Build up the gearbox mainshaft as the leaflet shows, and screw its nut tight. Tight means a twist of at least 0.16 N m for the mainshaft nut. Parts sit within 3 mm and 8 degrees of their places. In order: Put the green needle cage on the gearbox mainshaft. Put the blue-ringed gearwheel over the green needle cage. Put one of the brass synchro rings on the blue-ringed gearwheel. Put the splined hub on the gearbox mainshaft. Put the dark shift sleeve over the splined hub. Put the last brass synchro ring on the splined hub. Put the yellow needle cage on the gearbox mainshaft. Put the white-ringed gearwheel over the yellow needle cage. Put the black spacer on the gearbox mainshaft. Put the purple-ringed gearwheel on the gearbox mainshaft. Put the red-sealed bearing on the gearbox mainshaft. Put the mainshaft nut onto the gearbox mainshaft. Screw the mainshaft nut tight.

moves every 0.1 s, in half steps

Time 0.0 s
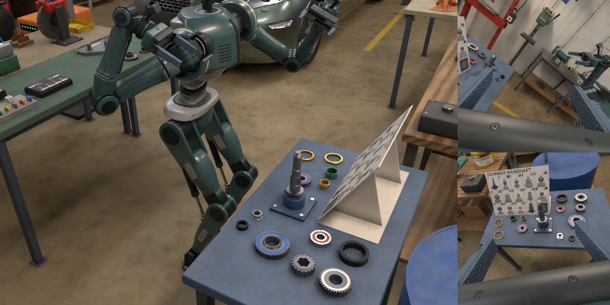C533 R472624572583549473470498405110e398667590 L579629657456506410417458538110e574690732

hold
B500499500
B501496499
B502492499
B503487498
B503483497
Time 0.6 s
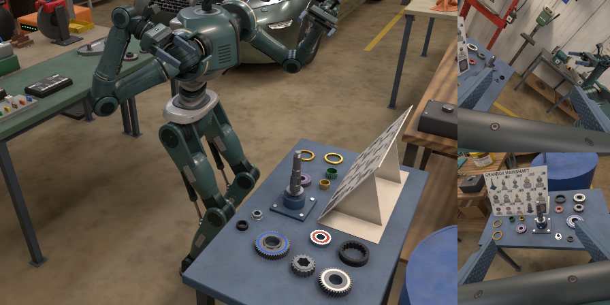C533 R471624569583549473470497405110e397667587 L579629654456506411417458538110e573690729

B504480496
B505477496
B506473496
B506469495
B507467495
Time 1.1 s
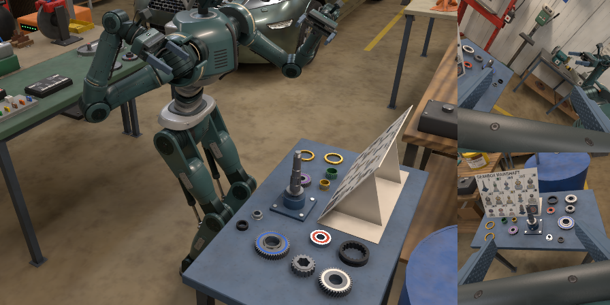C533 R466624556582549471468497405110e392667575 L575629640454506411418458539110e571690714

B507465494
B507464494
B508462493
B508460493
B508460493
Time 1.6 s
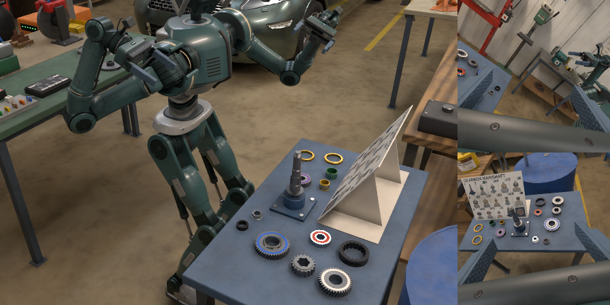C533 R458624537581549469466498406110e385667558 L569629618452506412419458541110e567690693

B508460494
B508461494
B508461494
B508462494
B508464494
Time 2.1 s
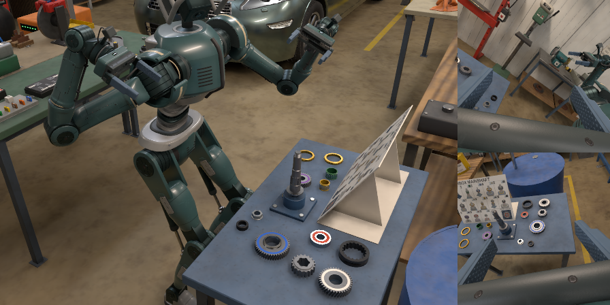C533 R449624517581549468464498407110e377667540 L562629596450506413420458543110e561690671

B507467494
B506469494
B506471495
B505474496
B504478497
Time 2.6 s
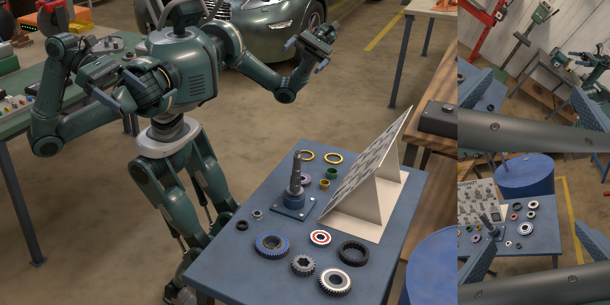C533 R442624501580549466462498407110e370667526 L556629578449507414421458544110e557690653

B504482497
B503486497
B502490498
B501494499
hold
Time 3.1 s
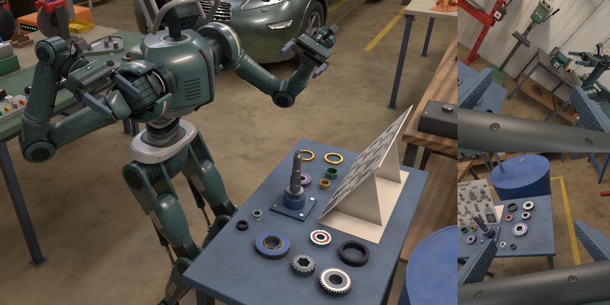C533 R439624495580549465461498408110e367667520 L554629571448506415421458545110e555690646

hold
L508522502504498498460
L517548506509494494460
L528576508513490487460
L535594512517488484461
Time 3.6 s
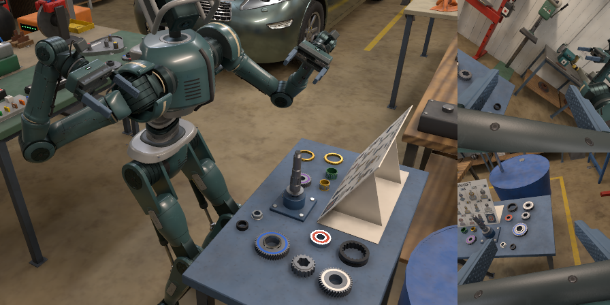C533 R439624495580549465461498408110e367667520 L557638572452513413417460540090e553693650

L538606511518488483500e476524544
L539608512518488483500e473524540
L539608512520488482500e474520538
L541606513520488482500e476516539
L541608513520488482500e474516538
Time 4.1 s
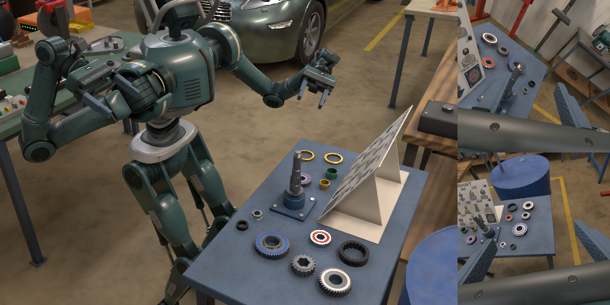C533 R439624495580549465461498408110e367667520 L567666575465534413408468524060e547698661

L541608513519486484500e474516535
L539606512518486483500e474514531
L540606515519488481500e475512529
L540606515520488482500e477512526
L540606515519486484500e478512521
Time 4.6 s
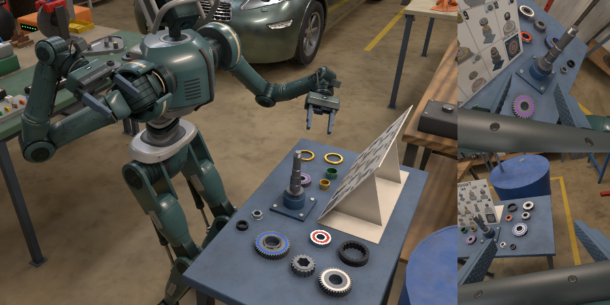C533 R439624495580549465461498408110e367667520 L578694579482553417402480508060e540702669

L541606513518486483500e478512517
L542604516519486481500e478510513
L540602515520486482500
L538596514518488483500
L530578512513490487500
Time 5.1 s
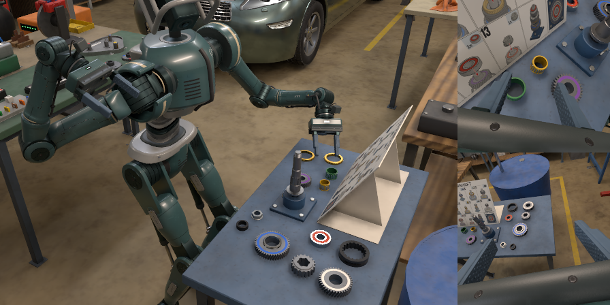C533 R439624495580549465461498408110e367667520 L589721582501568426400496494060e535705672

L520554510510494492500
L510526504505496496500
L504508500
L500500500
hold
hold
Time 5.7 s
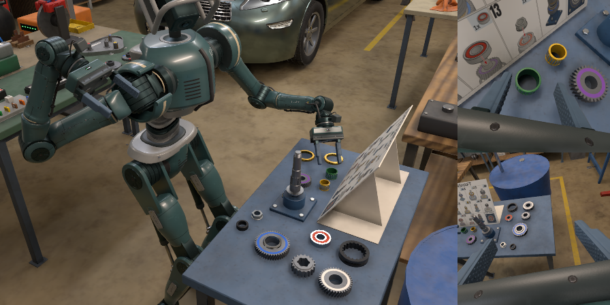C533 R439624495580549465461498408110e367667520 L592728583506571429400500491060e534705672

hold
L506506487
L510516476
L509526473
L509532482
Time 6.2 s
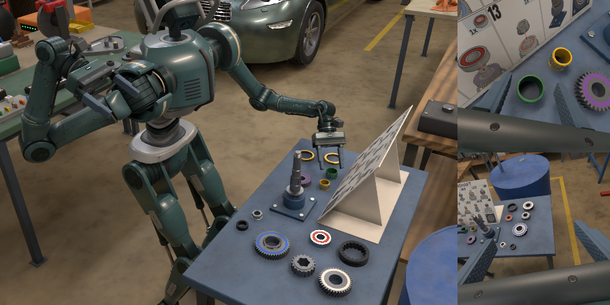C533 R439624495580549465461498408110e367667520 L593732579506571429400500491060e535706669

L504534490
L501530498
L499518502
hold
hold
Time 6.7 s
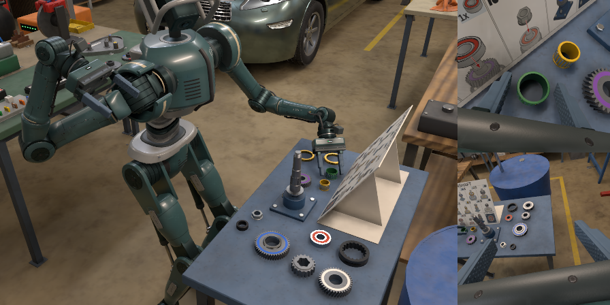C533 R439624495580549465461498408110e367667520 L594737579506571429400500491060e534707667

L500500500500500500477
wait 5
L500500500500500500496
hold
hold
hold
hold
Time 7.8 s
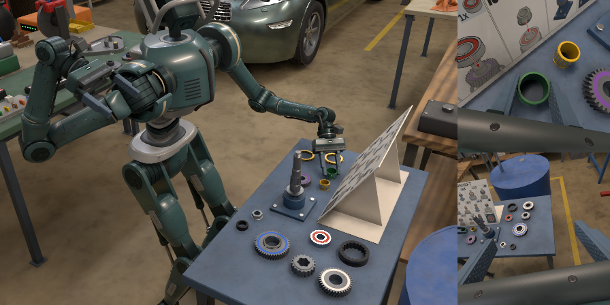C533 R439624495580549465461498408110e367667520 L594737579506571429400500491041e534707667

L500478500e502500497
L499454497
L491426488501502498500
L481410481
L469404470500506500500
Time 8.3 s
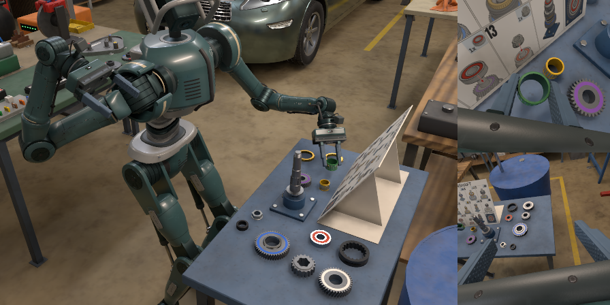C533 R439624495580549465461498408110e367667520 L592723576506571430400501492041e537705667

L461410460499508502500e527488472
L455414454499508502500e526490462
L452414452500508500500e529486457
L454416453500510500500e531482453
L455416451500510500500
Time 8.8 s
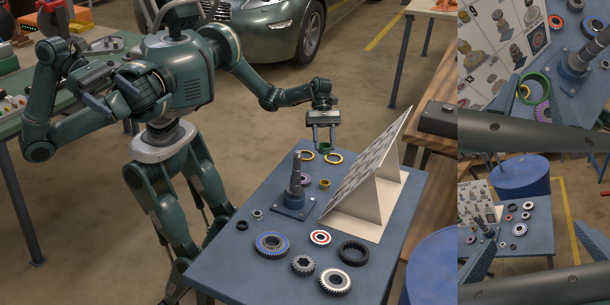C533 R439624495580549465461498408110e367667520 L580701565501571430400500499041e545701658

L453416450500508500500
L450420448500508500500
L443434444499508502500
L438452436499508502500
L434474432e497494432
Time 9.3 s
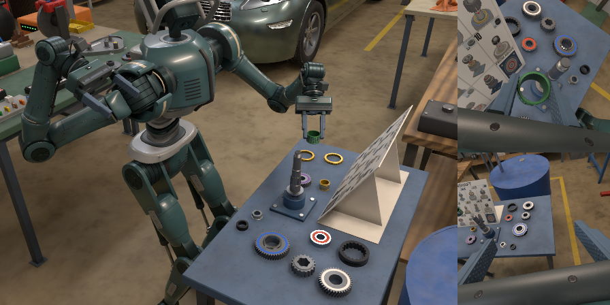C533 R439624495580549465461498408110e367667520 L566682551495571430400500506041e552695642

L432490431e486500435
L444498442e485502451
L463498461498502499500e489500468
L481500481
L494500494500500500500
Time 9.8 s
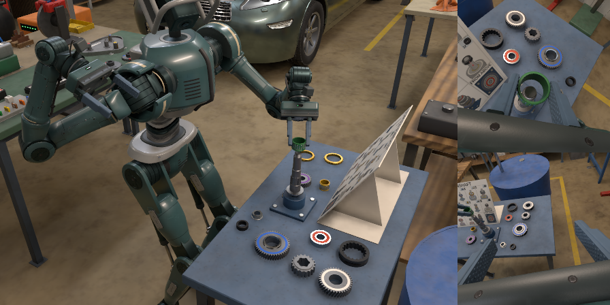C533 R439624495580549465461498408110e367667520 L554681538495571430400500508041e549694630

hold
hold
L502516501
L503532499
L500552500
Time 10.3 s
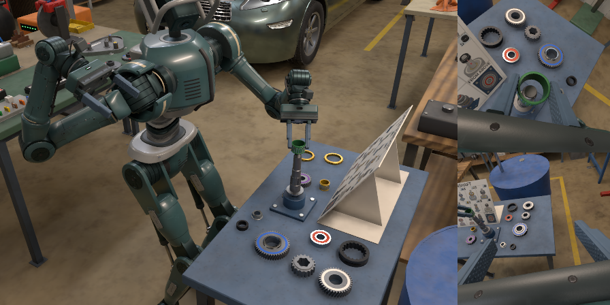C533 R439624495580549465461498408110e367667520 L554683538495571430400500507041e548696631

L500562500
L500568500
L500566500
L500554500e478524517
L500538500
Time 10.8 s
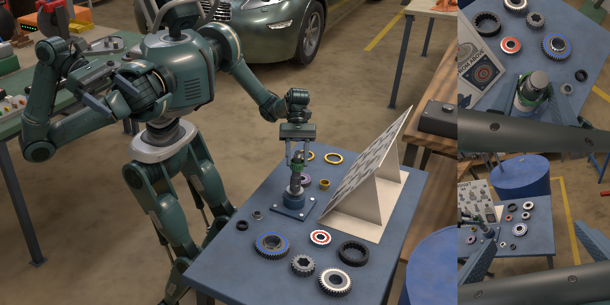C533 R439624495580549465461498408110e367667520 L555700538495571430400500507041e543703638

L500518500
hold
L499502502
hold
L500502500
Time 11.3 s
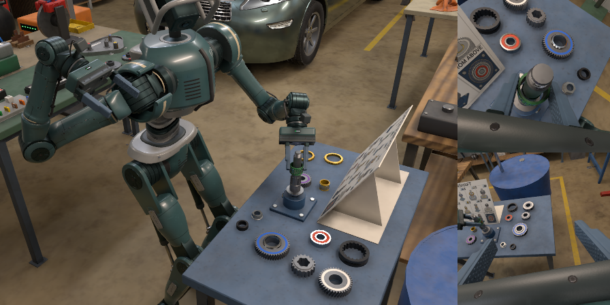C533 R439624495580549465461498408110e367667520 L554703538495571430400500507041e541704639

L500508500
L502518501
L502524501
L501526498
L499530497
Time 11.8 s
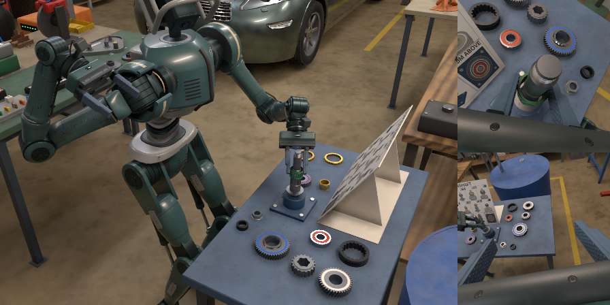C533 R439624495580549465461498408110e367667520 L555707538495571430400500507041e540705640

L500534500
L501538503
L500538500
L500536500
L500530500
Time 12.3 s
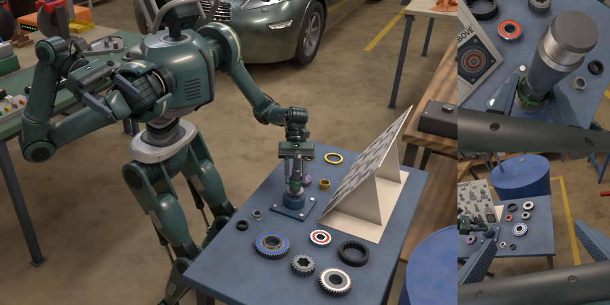C533 R439624495580549465461498408110e367667520 L555717538495571430400500507041e537707643

L500522500
L500516500
hold
hold
hold
